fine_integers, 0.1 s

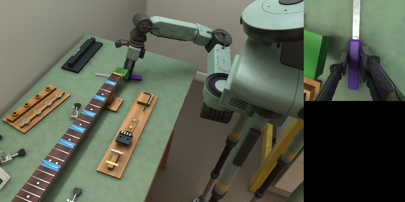R 647 -111 935, 14 23 -96, 32 -93 -17, 24. Base. Camera 235 775 1750, 21 -67 -71, -92 -38 9
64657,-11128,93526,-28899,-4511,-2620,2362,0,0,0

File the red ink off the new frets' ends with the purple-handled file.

64660,-11227,94426,-28909,-4504,-2605,0,-13,-2,0
